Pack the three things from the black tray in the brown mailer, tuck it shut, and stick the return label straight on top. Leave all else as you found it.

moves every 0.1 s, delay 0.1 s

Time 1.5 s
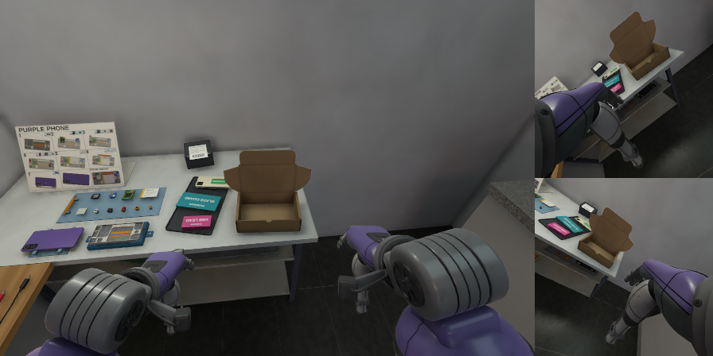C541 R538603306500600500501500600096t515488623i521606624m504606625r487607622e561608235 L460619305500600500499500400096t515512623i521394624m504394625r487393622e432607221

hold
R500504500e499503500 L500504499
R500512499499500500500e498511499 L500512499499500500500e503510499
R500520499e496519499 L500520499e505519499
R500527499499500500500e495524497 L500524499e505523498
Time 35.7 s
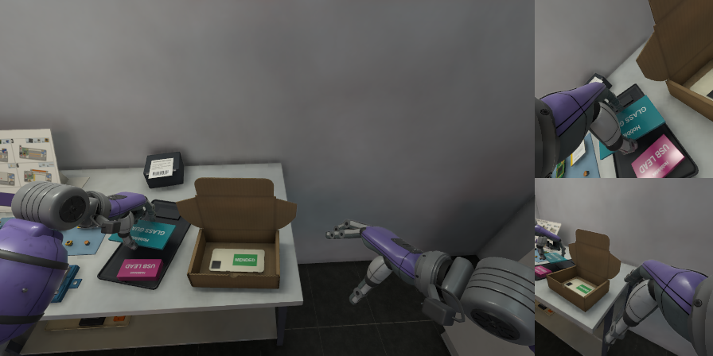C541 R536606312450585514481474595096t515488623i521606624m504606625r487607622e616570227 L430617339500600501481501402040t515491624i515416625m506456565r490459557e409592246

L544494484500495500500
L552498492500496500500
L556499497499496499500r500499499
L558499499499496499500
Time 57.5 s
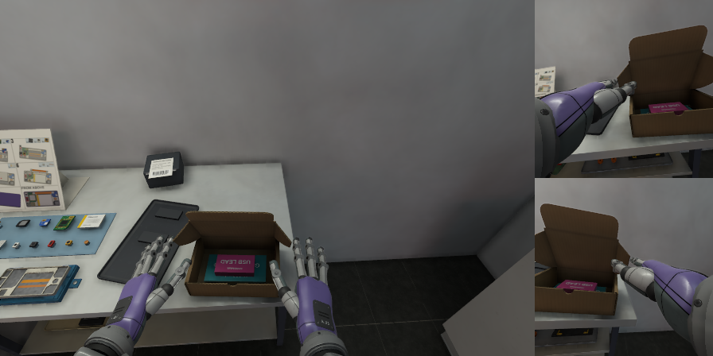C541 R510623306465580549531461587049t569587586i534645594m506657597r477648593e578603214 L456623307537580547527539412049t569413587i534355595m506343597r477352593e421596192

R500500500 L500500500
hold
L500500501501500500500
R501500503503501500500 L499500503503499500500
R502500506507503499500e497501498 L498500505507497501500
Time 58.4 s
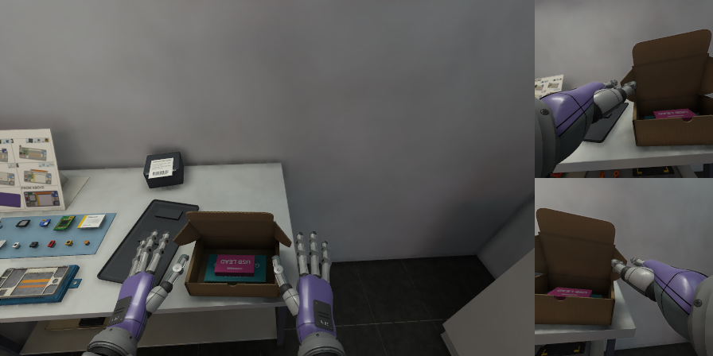C541 R512623311471571564535445576049t569587586i534645594m506657597r477648593e573605212 L455623313532571562531554422048t569413587i534356595m506343597r477352593e435600191

R501500521508502499500 L500500521508497501500
R499500524504501500500 L502500524504498500500
R497499525 L504500525
R496500521 L505500521
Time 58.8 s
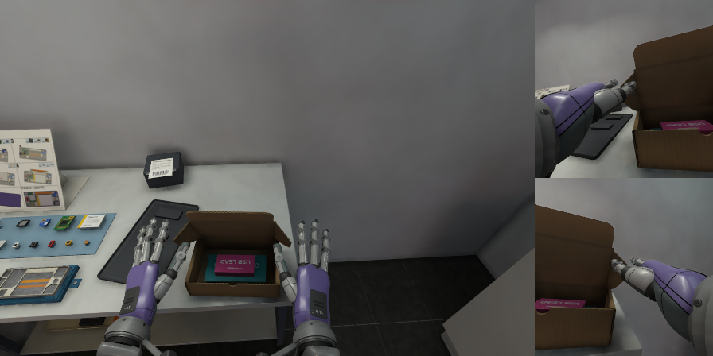C541 R512623321474564572536437569049t569587586i534645594m506657597r477648593e569606217 L455622322529564571534563430048t569413587i534356595m506343597r477352593e441605198

R492500514e492502515 L509500514
R487500508 L514500508
R484500503 L517500503
R483500501 L517500500500501500500i500498497
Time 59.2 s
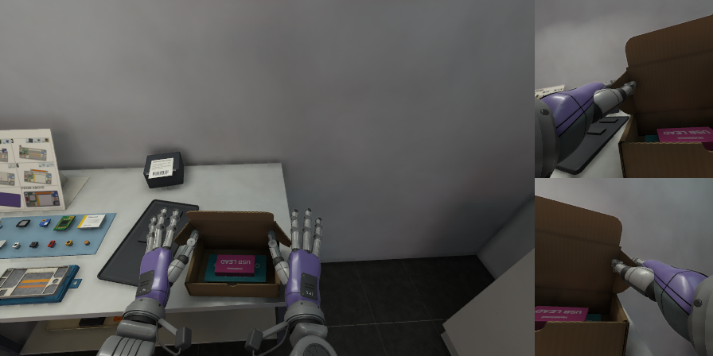C541 R508622327474564572536437569049t569587586i534645594m506657597r477648593e565608222 L460623328529564571534563430048t569413587i534355595m506343597r477352593e446606203

R483500500500499499500i500501498 L516500499500502500500i500497496
R485501500500497499500 L514500499500504500500i501497495
R490502498499494500500i500502497 L510502498500505500500
R494503496498493500500 L506503496499506500500
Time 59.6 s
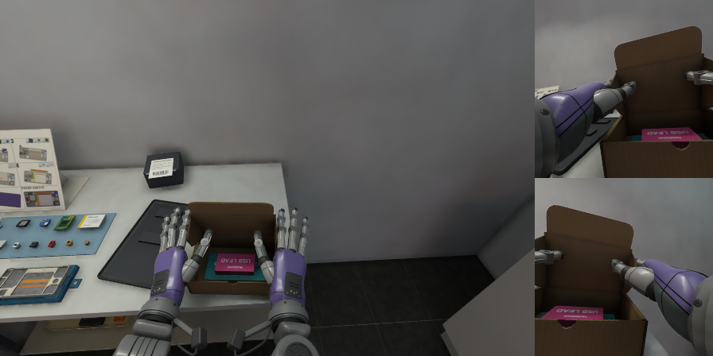C541 R502623326472564572534437570049t569587586i533645595m506657597r477648593e562608223 L466623327532564570531563429049t569413587i534354593m506343597r477352593e446606203

R497506493497494500500 L503506492497506501500i502498497
R498508489496494500500i504501497 L501509489496506501500
R498511486495494500500 L500512486494506501500i504501500
R499514484493494500500i505499500e514497496 L500513484493505500500i504504503
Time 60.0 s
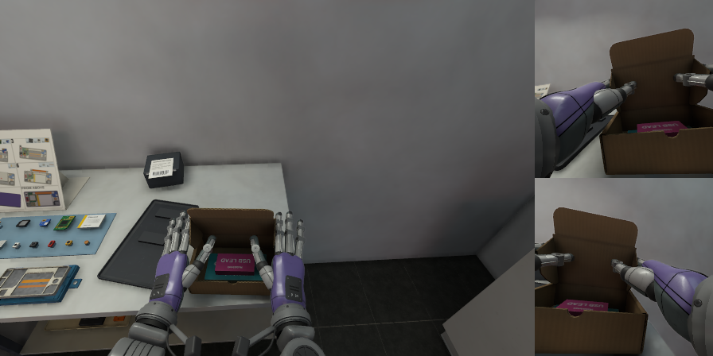C541 R501625323466566567529440575051t569587586i531648590m506657597r477648593e566607221 L466625324537566565526560424051t569413587i532350587m506343597r477352593e436605201

R498515482491496500500i506498500e512497497 L500514483491504500500i505505505
R498516483489497500500i506497501 L501514483490503500500i505505505
R497517484487498500500 L502514484488502500500i504504505
R496516485486498499500i505497501 L502515485487501501500
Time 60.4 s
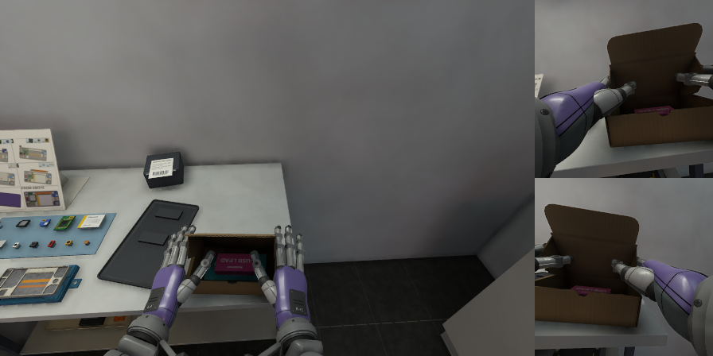C541 R501630316461572557528450582051t569587586i534649589m506657597r477648593e570606219 L466630316541573555524550416051t569413587i534351588m506343597r477352593e430602198

R496513488488498499500i505497501 L502512489488501501500i504504507e486496502
R497510492491498499500i505497502 L502510493491501501500i503506508
R497507496494498499500i505497502 Li503509512
Ri505497502 Li503511513
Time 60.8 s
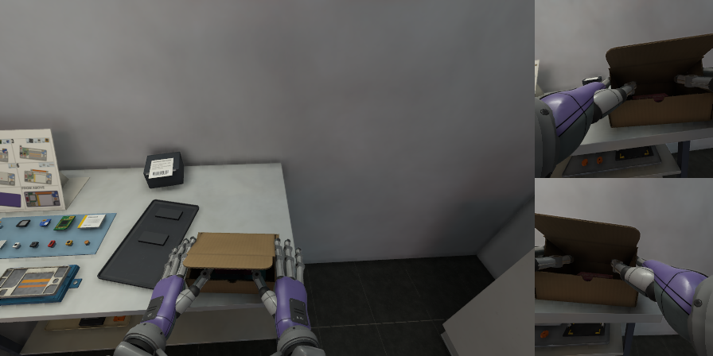C541 R501634311460579547528461588051t569587586i533649589m506657597r477648593e571606218 L466634312542579546524539411051t569413587i534350588m506343597r477352593e427601198

Ri506497501
hold
Ri508498500 Li506506506
R497501500499498498500i508498499 L504504500497502502500
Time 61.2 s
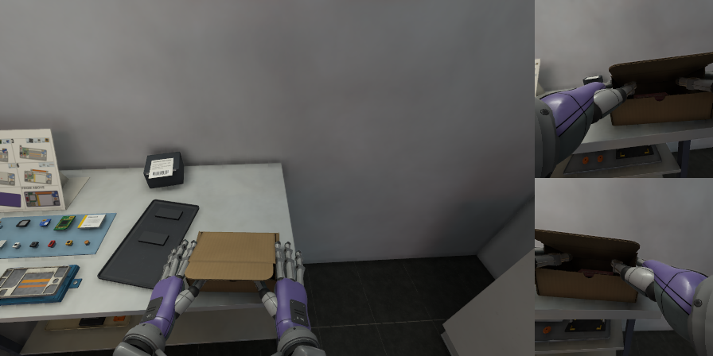C541 R501635311460579546529463588051t569587586i533649590m506657597r477648593e571606218 L466634312542578546525539411049t569413587i532354594m506343597r477352593e427601197

R498501500499500498500 L503504500497501502500i507506505
R500500500499501498500i509498499 L501504500497500502500i507506504
R503499500500502498500i508499498 L497503499498498502500i507505503
R507496497500503498500i507499498 L493500497499497502500i506503502
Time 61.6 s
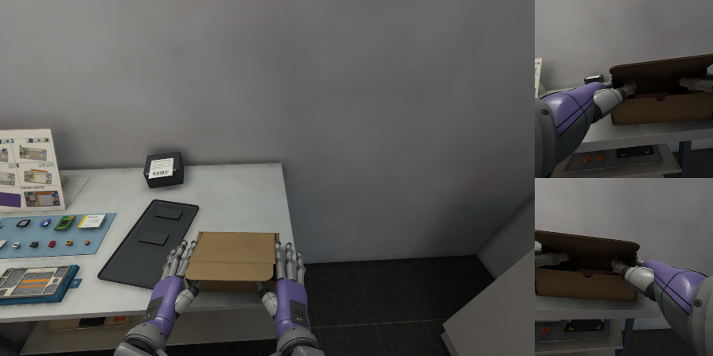C541 R501635311461579547530463588051t569587586i535648590m506657597r477648593e570606218 L466634312541579546527538411049t569413587i534355594m506343597r477352593e429601197

R511492491501502498500i504501496 L490495491i503501499
R514487485i500501498 L486488486500500502500i502498496
R515481482501500498500i495501500 L484481483i496495494
R514479482i494501501e519492490 L485478483500501501500i495495494
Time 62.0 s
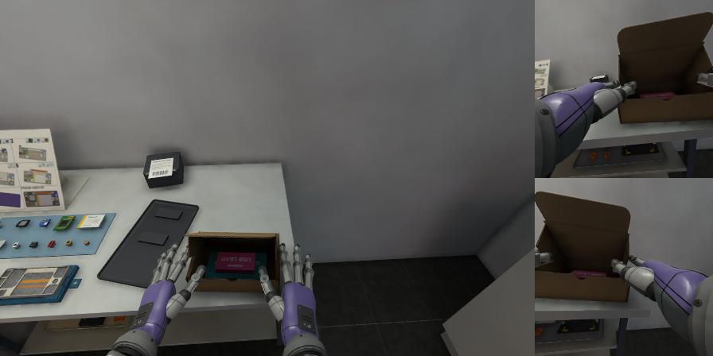C541 R506630306464580549532462586049t569587586i540645593m506657597r477648593e574604212 L460631307538580547529539412047t569413587i540359599m506343597r477352593e426598191

R511482487500499499500e516493495 L489482487
R507488493e511495497 L493488492
R503494497i499500500 L496494497
R501498499 Li500497496
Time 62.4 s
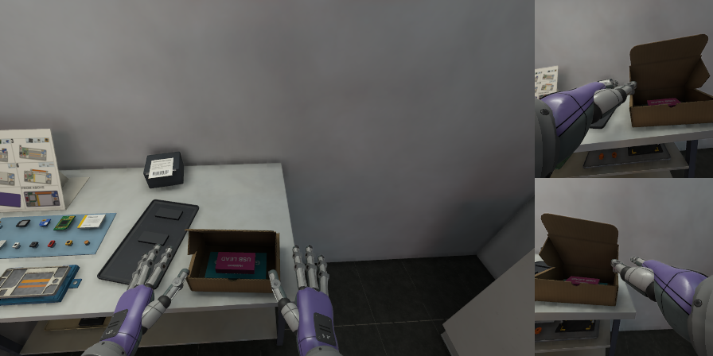C541 R510624302465580549531461587050t569587586i535646593m506657597r477648593e579602211 L456624303538580547528539412048t569413587i534357597m506343597r477352593e421594187

L500499500500500501500
hold
hold
R502498501498500502500 L497499501500502502500
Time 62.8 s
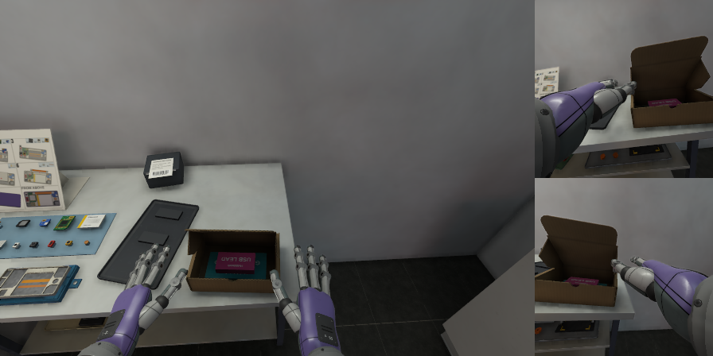C541 R510623301465580549531461587050t569587586i534646593m506657597r477648593e579602210 L456623302537580547527539412048t569413587i534356596m506343597r477352593e421593187

R505496502496499504500 L493498502501505504500
R509492504493498508500 L488496503501508507500
R512489505490497511500 L484494503502511510500
R513487506489497513500 L483492503503512512500
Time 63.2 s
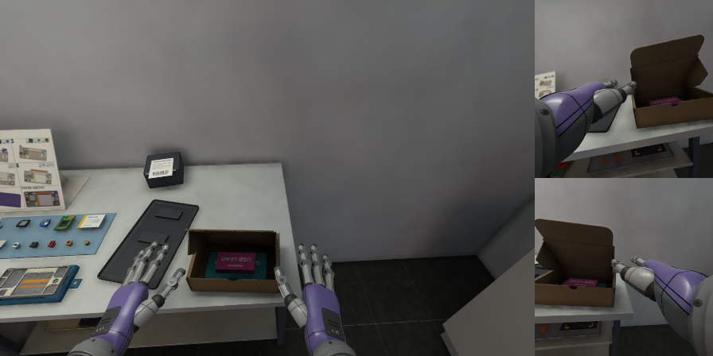C541 R513621302457580542532471590050t569587586i534646593m506657597r477648593e586600214 L452622303535582545516542411048t569413587i534356596m506343597r477352593e409588191

R514486507488497514500 L484490503505512513500
R513486510487495513500 L489487503508511512500
R510486513487493511500 L495485502511510510500
R507486518487490509500 L499483502513510510500
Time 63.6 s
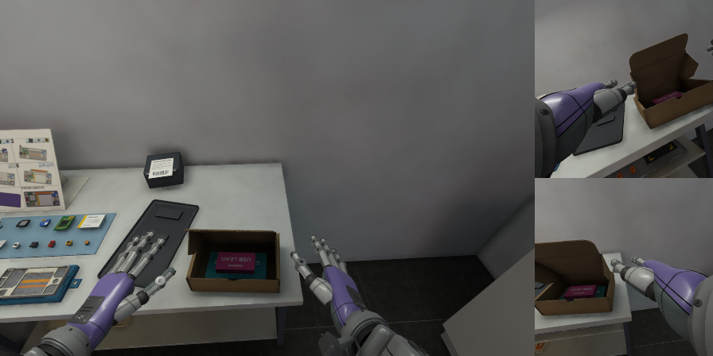C541 R517615305440576524530493595050t569587586i534646593m506657597r477648593e598592224 L446617305527584548493551414048t569413587i534356596m506343597r477352593e398580194

R505486523487488507500 L500481503514509509500
R503485526487487506500 L501481504515508509500
R502486526487487505500 L502482503515508509500
R503485527487487505500 L504483503515508509500
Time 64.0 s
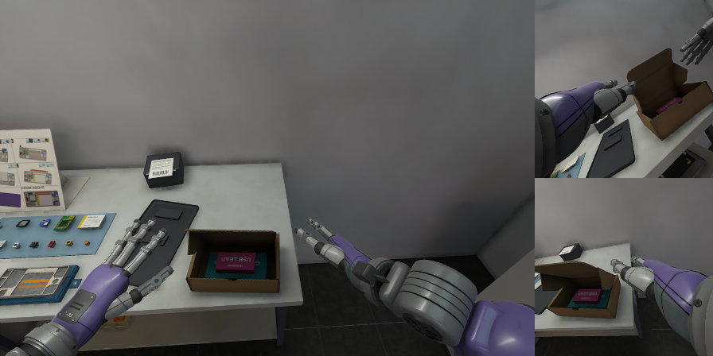C541 R519609314431572499513514598050t569587586i534646593m506657597r477648593e605582242 L446609306523576561474566429048t569413587i534356596m506343597r477352593e397578193

R502486527487487506500 L509485503515508508500
R501487525487486506500 L520491504515505505500
R498489522488486505500 L533498505515503503500
R494493518489485503500 L545504505515502501500
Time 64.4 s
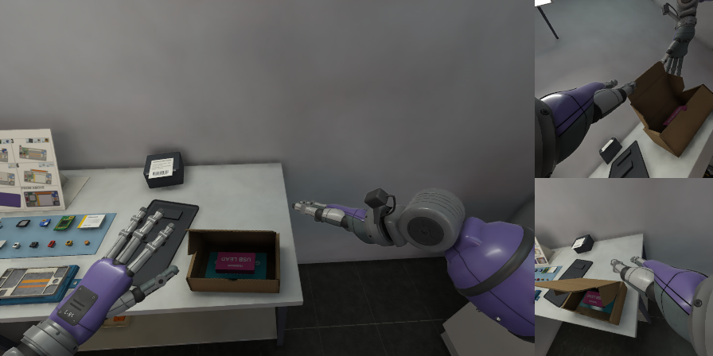C541 R520603324428564472492533594050t569587586i534646593m506657597r477648593e602576257 L453604308522563575461576448048t569413587i534356596m506343597r477352593e404585193

R490498513491483501500 L551508505513501500500
R486502508493482500500 L550510503510500499500
R484505505495482499500 L544511500506500499500
R483506504495482499500 L531510498503500500500
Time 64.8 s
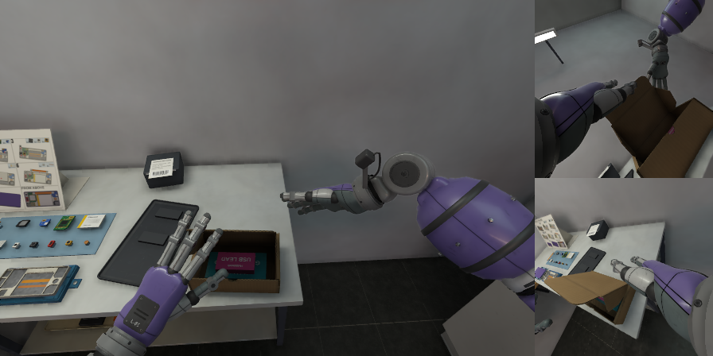C541 R515602328437557447468544584050t569587586i534646593m506657597r477648593e591575271 L473606310523549584461584462048t569413587i534356596m506343597r477352593e426599193

R483507505495482499500 L520507498
R483507505495483498500 L508504499
R481508503495484498500
R479510500496487499500
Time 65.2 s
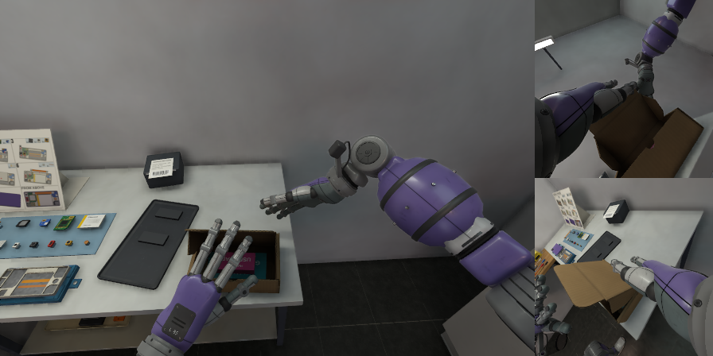C541 R509605329455553428448551569050t569587586i534646593m506657597r477648593e576572282 L481609310522547585460584464048t569413587i534356596m506343597r477352593e432600192

R477512497498491500500
R474514494499495500500
R474515491
R480513491
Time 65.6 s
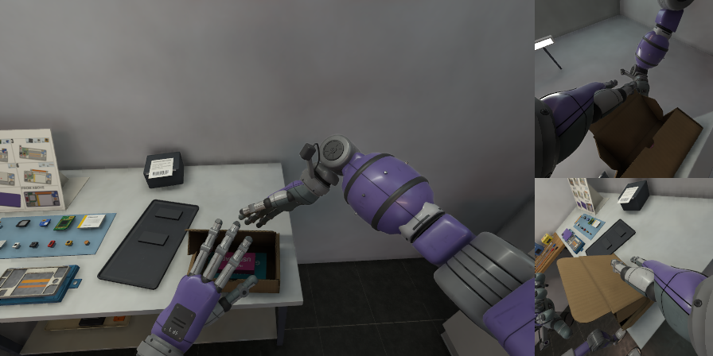C541 R499610327464550421441553560050t569587586i534646593m506657597r477648593e566573285 L481609310523547585460584464048t569413587i534356596m506343597r477352593e431600192

R486511492
R492507494
R497505496
R500502498
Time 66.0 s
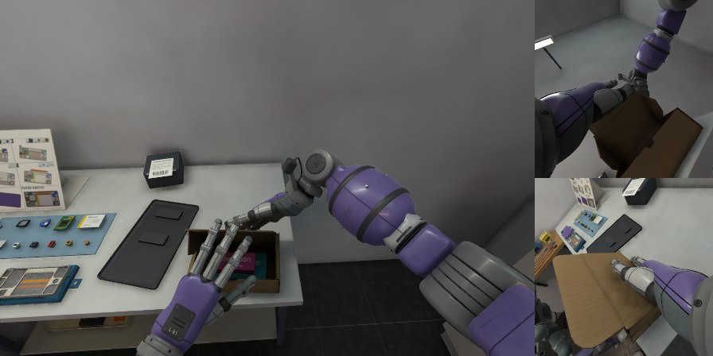C541 R493614324464550421441553561050t569587586i534646593m506657597r477648593e564576284 L480609310523547585460584464048t569413587i534356596m506343597r477352593e431600192

hold
hold
hold
L500504501
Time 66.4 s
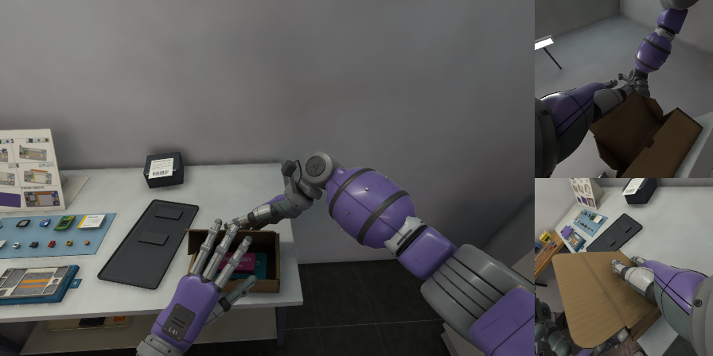C541 R493614324464550421441553561050t569587586i535646593m506657597r477648593e565576284 L480609310523547585460584464048t569413587i534356596m506343597r477352593e431600192

L500508503
L500512505
L500515505501500500500
L500515505503500500500
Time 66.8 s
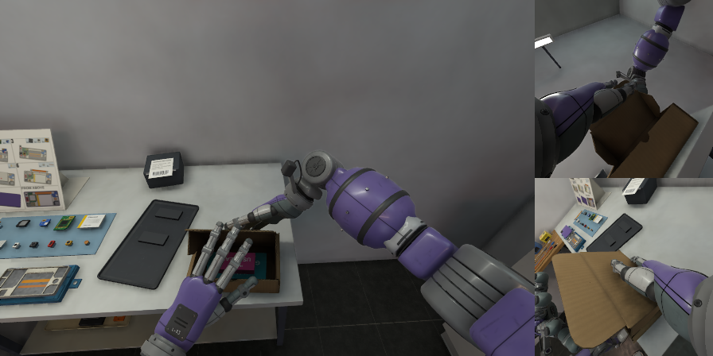C541 R493614324464550421441553561050t569587586i535646593m506657597r477648593e565576284 L480613311523547585460584464048t569413587i534356596m506343597r477352593e433601193

L500513504505500500500
R500500499 L500512504505500500500m500501502
Ri499500500 L500512504505500500500
R500500499 L500513504505500500500m501503505r501503504e515505505
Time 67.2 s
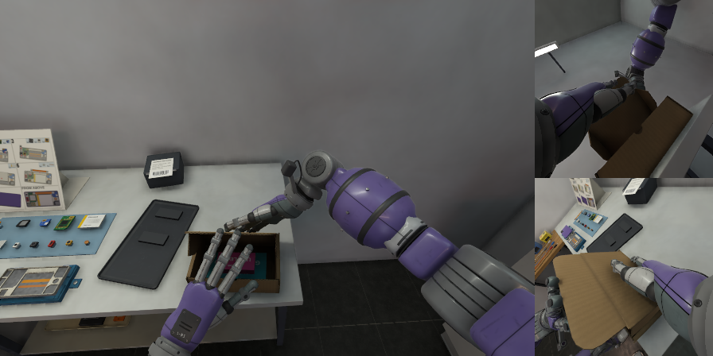C541 R493614324464551422441553561050t569587586i534646592m506658597r477648593e565576284 L481618313523539589461588472050t569413587i534356596m505340593r477349589e439603195

L500514504504500500500m501504506r501504506
Ri500499501m500499501 L500516504503500500500m501505507
R500501500 L500518504501500501500m501506508r501505507
Ri500499502 L499520504500499501500m500507510r500507509
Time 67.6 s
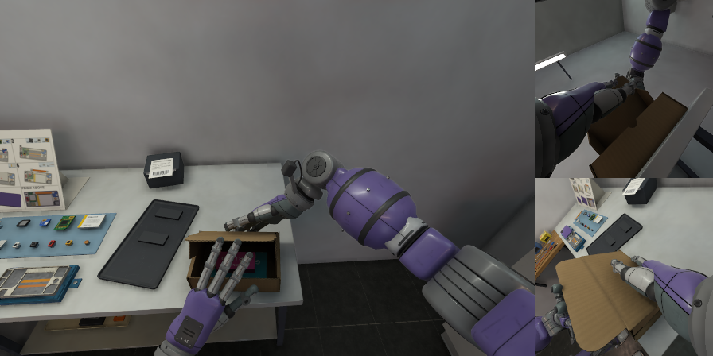C541 R493614324464551422441553561051t569587586i534647591m505659595r477648592e565576284 L481621314524530592461590481050t569413587i534356596m506339592r478348587e445605198

Ri500498503m501498503 L499521503499499500500m500508511r500509511
R499501498500499500500i500497504m501497504r500499502 L499522504m500509512r500510512
R499502497501499500500i500496505m501496506 L499521506494499501500m500510513r500511513
R499502496502499500500i500496505m501495507r501498504 L499520508491499501500m500511514r500511514
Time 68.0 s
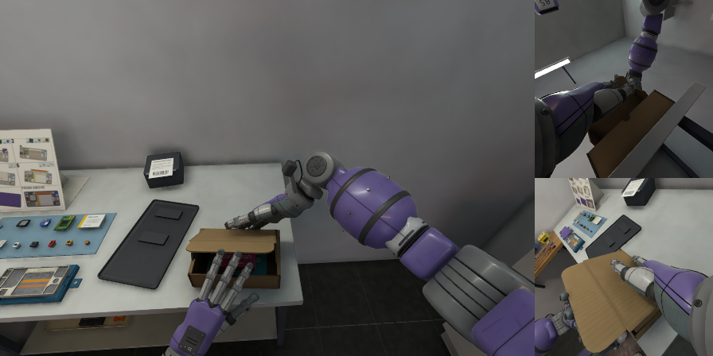C541 R494614325463552423442552563052t569587586i534648590m505660593r476650590e565576284 L481627313524525594462591486051t569413587i534356595m506339592r477348587e447606200

R499503494502498500500i500496506m502494508r501497505e506500498 L500520507487499502500m500512515r500512514
R498504492502498500500i500496506m503493510r502496507 L500519505481499502500m500513517r500512514
R498504491503497500500i500495507m503493510r502494508 L500517502477499502500m500514518r500512515
R498505492504498500500t499501501m503494508r502495506 L500510497477500502500m500510511r500507507
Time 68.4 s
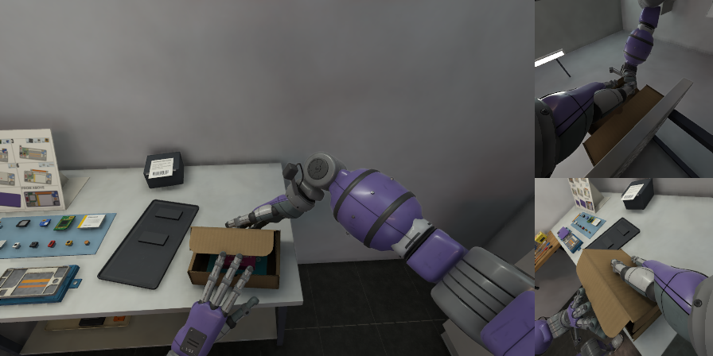C541 R493615324463557426442548566049t570587585i535646593m505657598r477647595e568576282 L480633312524539589461588472046t569413587i534355595m506348605r477357600e445605198

R498505493505498499500t498500502m503495505r501499502 L500505492479500501500m499504504r500503501
R499505495504498499500t498501501m502497503r501502498 L500504492484500501500m499500500r500499497
R499504496503499499500m502499501r501503496 L500503494489500501500m500498498r500497494
Ri498499502m502500500 L500503497493500501500m500498497r500495494
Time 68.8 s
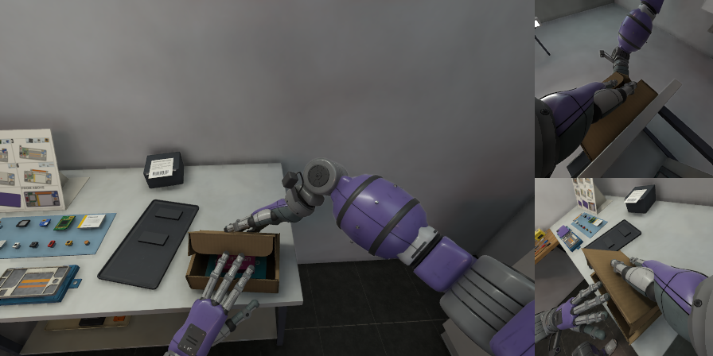C541 R493617323464562431442543569047t569588587i535645595m506654602r478646597e571578280 L480635309523557579460579454046t569413587i534355595m506349605r477357597e437603195

Ri498499501m501501499r499502497 Lm500498497r500496495
Rt499500501m501501498r499503495 Lm500498498r500497497
Ri498500500m500502498r499504494 Lm500498498
Rm499502497r499503496
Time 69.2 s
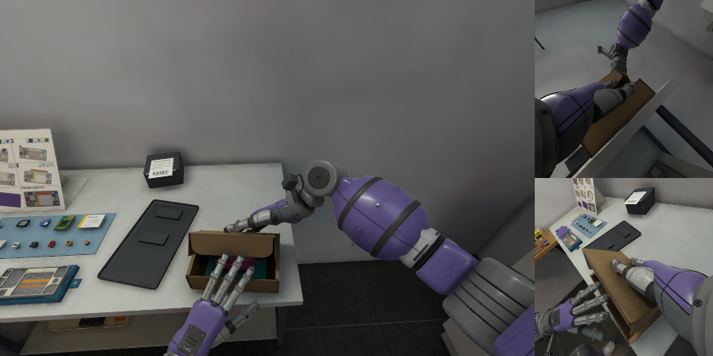C541 R493617323463563432442542570047t569588587i534644596m507655600r478646596e571578280 L480636309523559577460578452048t569413587i534355595m505345600r477352592e436602195

Ri499501498r499502497 Lm500499498r500500501
R500504497500498499500i499501498 L500499501499500500500m500498497
R499505496502498499500t500499501i499502497m499502497 L500500499497500500500m500497496
R499507495505499499500i499502496 L500502496494500500500m500496495
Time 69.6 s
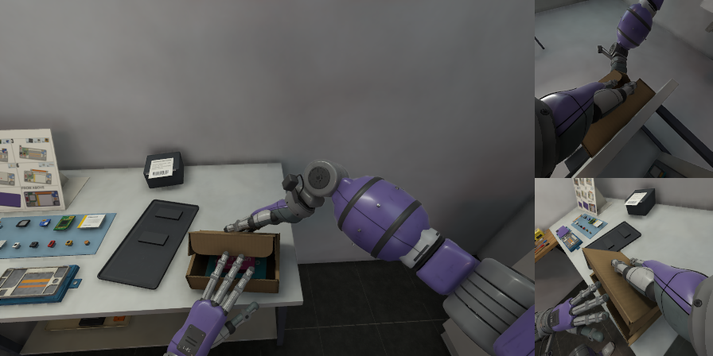C541 R493617323463564432442541570046t569589586i534644596m506655600r477648593e571578280 L480636308523560577460578452048t569413587i534355595m506345601r477352593e436602195

R499509494509499499500i499503495m499503495 L500504492491500501500
R500511494511499498500t499498502i500503495m499503495 L500504491490500501500m500499497
R500512495513499498500i500503494m500503495 L500505491490500500500m500501500r500502502
R500512496514499498500i500504493 L500505492490500500500m500501501
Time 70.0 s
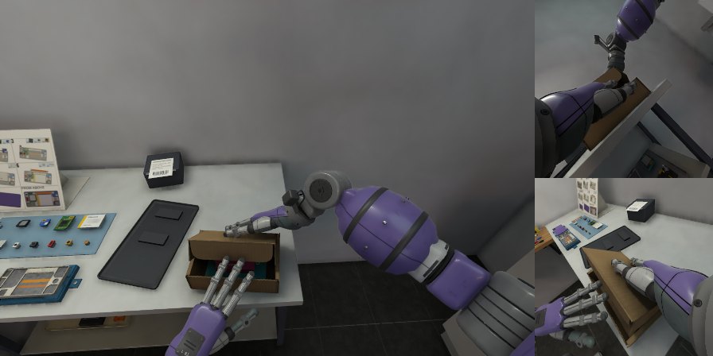C541 R493620323464575444442529576048t569588586i533645594m505656599r477648593e575581276 L480638304523569569460571442049t569413587i534355595m506343596r477351592e430600193

R500513497514499498500t499498502i501503494 L500504493491500501500
R500512497513499499500i501501498m500502495 L500503493492500501500r500501502
R500513497514499499500t498499503i501500500m500501498 L501501493493500500500r499501502
R500513498514499498500t498498503m500501499 L500500493494501500500
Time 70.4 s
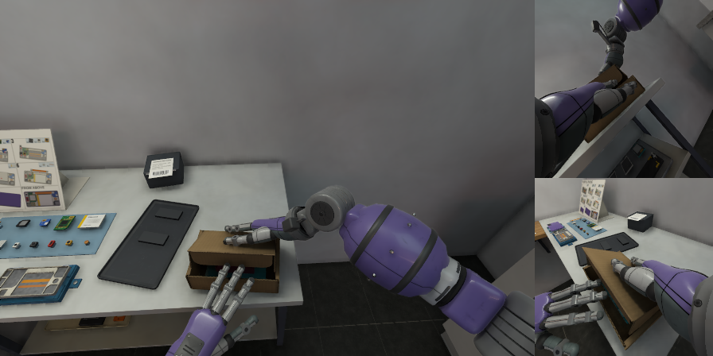C541 R493625323464585461442512580048t569588585i534645594m506656599r477648593e579584271 L480640300522576561460564434049t569413587i534355595m506343597r478353595e426598193

R500513499515499498500 L500498493496501500500
R500512499513500498500t497499504 L500498493r499498497
R500511499510500498500t500496505 L501498494
R500508499507499498500t499497505 L500499497r498497496
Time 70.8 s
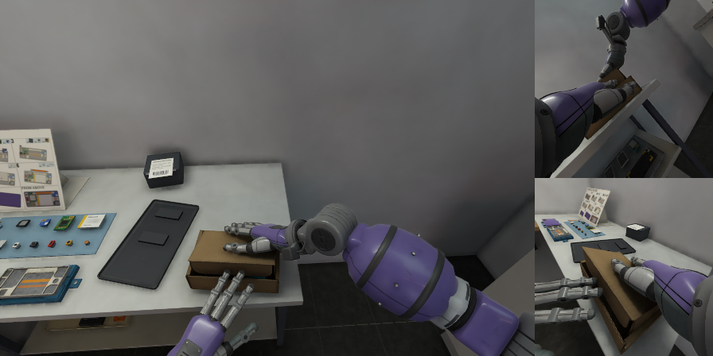C541 R493628324465591478442497582049t569588585i534646593m506657598r477648593e581586266 L480639296522578558459561432049t569413587i534355595m506343597r478354596e423596191

Rt497499504 Lr498497496
Rt497499504 Lr498498496
Rt497498504
hold
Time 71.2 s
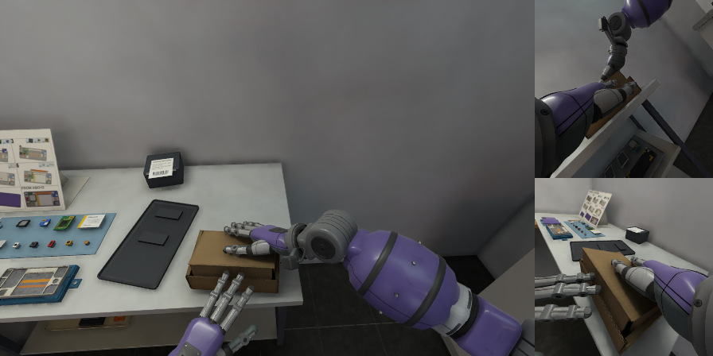C541 R493628324465592481442495581049t568588586i534646593m506657598r477648593e582587266 L480639296522578558459562432049t569413587i534355595m506343597r478353595e423596190

Rt498498504 Lr498498496
Lr497497495
L501500500r497496494
R501505500501500499500 L500499498r497496493
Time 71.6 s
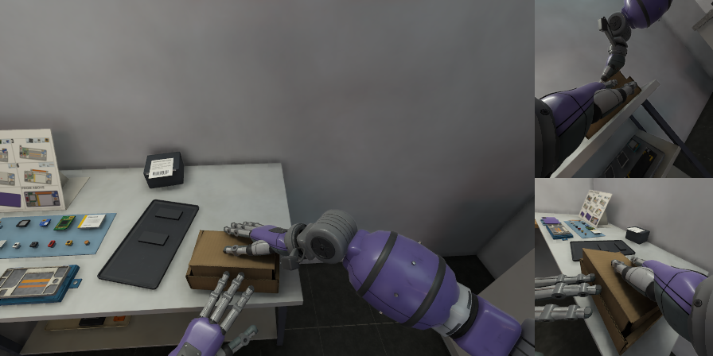C541 R493628324465592481442495581049t568588587i534646593m506657598r477648593e582587266 L480639296522578558459562433049t569413587i534355595m506343597r477354596e423596190

R501506501503500499500 L500497495r498496493
R501506502506500498500t499498503 L499495489r500499498
R501506502509500498500 L497490485r501500500
R500508502511500499500 L494482484r502500500
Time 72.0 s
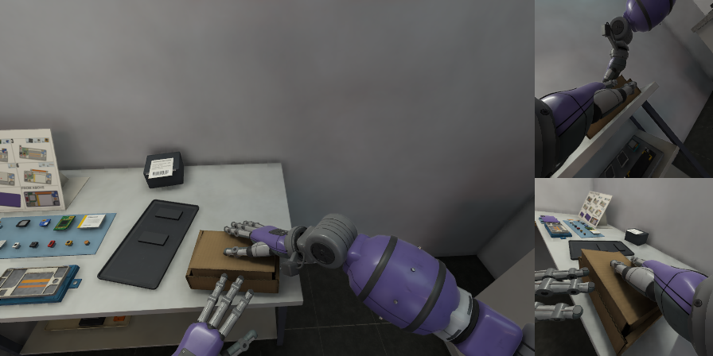C541 R493630325466593488442488580050t569587588i534646593m506657598r477648593e582588264 L479637292522578558459561432049t569413587i534355595m506343597r476353594e423594186

R500509502512500499500 L490474486r501499499
R501509503512500499500t499499501 L487468491500499500500
R501509503512500498500 L484467499500498500500
R501509503511500498500t498500501 L481471513501496499500
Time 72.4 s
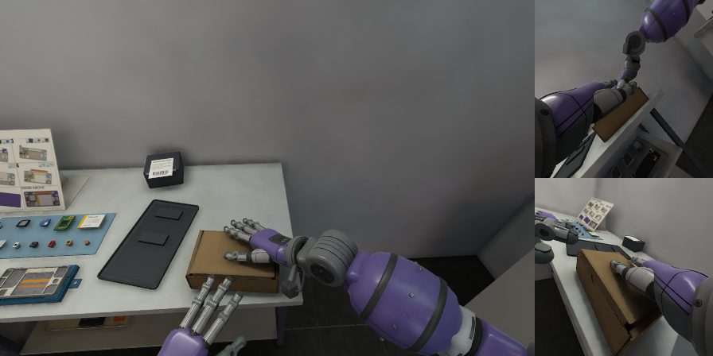C541 R493633326466594505441475577051t570586587i534646593m506657598r477648593e582591259 L474624288522579558460561432049t569413587i534355595m506343597r477352593e415587182

R500508503510500499500 L479478526501493499500
R500507503509501499500t497501501 L478484538501491499500
R501506503508501499500 L477487545502490499500e497516531
R501504503 L475488549502489499500
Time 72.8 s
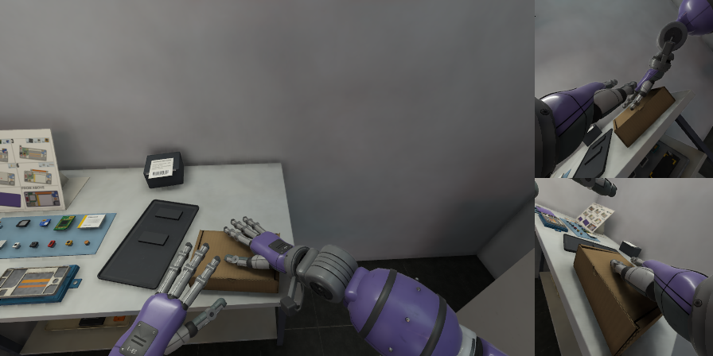C541 R493634328466592517442465573050t570587586i534646593m506657598r477648593e582594255 L465616303516577561470563429049t569413587i534355595m506343597r477352593e412591191

R500500502502500498500 L475488550502489499500
R501492501 L476489549502490498500
R504484500500501499500 L476489548502490498500
R512479496500503499500t500501500e512495496 L476489548502489499500
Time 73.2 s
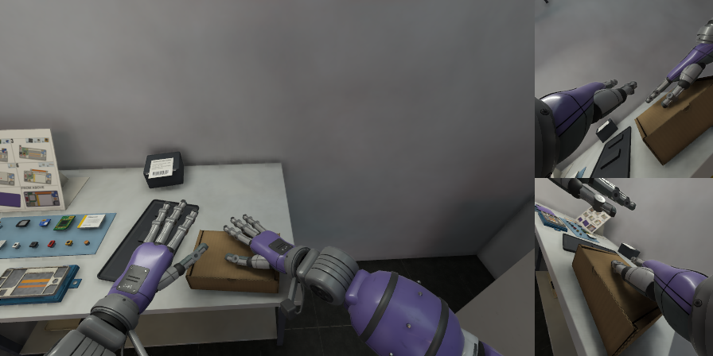C541 R494632328467592519441464572050t567587588i534646593m506657598r477648593e582594254 L455612321509576565481565427049t569413587i534355595m506343597r477352593e413596203

R523479490498506499500t501501499e520494489 L476488549502489499500
R535482484497509499500t501500498 L477488548502490499500
R544484480496510499500t501500499 L476489548502490499500
R547484479496511499500 L476489548502489499500
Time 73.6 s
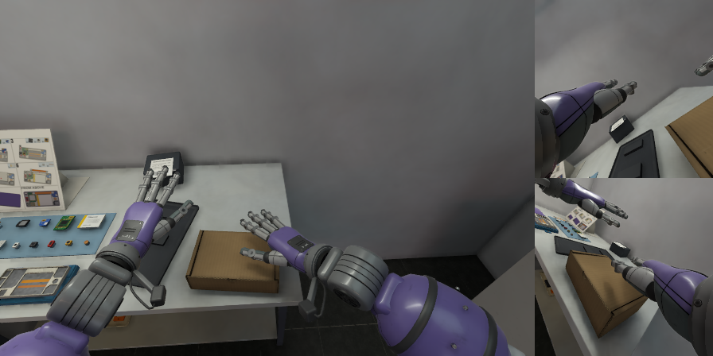C541 R508623322471594519450468580049t568588587i534646593m506657598r477648593e593590246 L443606345500574568495568426049t569413587i534355595m506343597r477352593e417601225

R548484479496511499500 L477489548502489499500
R548485479495511499500 L477489548502489499500
R548485479495511499500 L477489548502490499500
R547485480496510499500 L478490544502491499500
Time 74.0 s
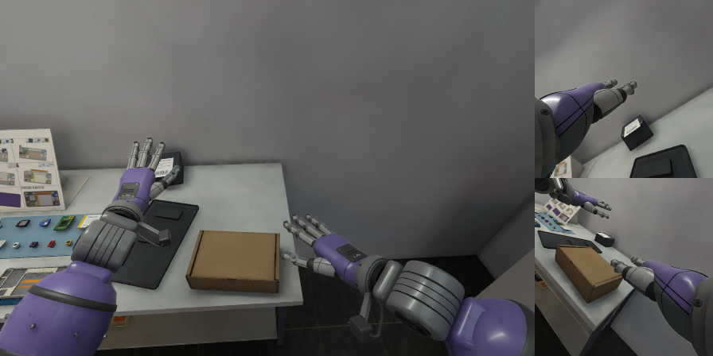C541 R528616313475595518464473589049t569588587i534646593m506657598r477648593e607582234 L433602366491572569508569428049t569413587i534355595m506343597r477352593e424601243

R545486481496510499500e533460477 L480490539502491499500e515492536
R533490486496508499500 L487494527502493500500e511493526
R521493491497505499500 L492496517501496500500e508496516
R511497495 L496499508e505498508
